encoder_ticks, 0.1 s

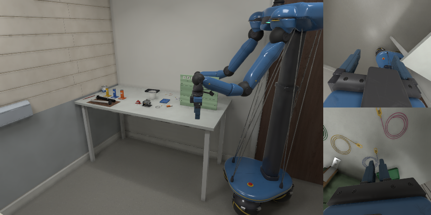R joints 34 25 58 4 -90 -149, 484 -464 49, -6 13 -99, -90 -43 0, 16. L joints 15 25 86 0 -111 -15, 561 349 202, 0 0 -100, 0 -100 0, 94. Torso joints 771. Base. Camera 665 1583 716, 9 -93 -36, -100 -9 -2
2431,2336,2711,2098,1019,351,16,2224,2338,3026,2048,780,1872,94,771,0,0,2048

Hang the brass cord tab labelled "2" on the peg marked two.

2433,2345,2658,2095,1065,344,16,2224,2338,3026,2048,780,1872,94,771,0,0,2048
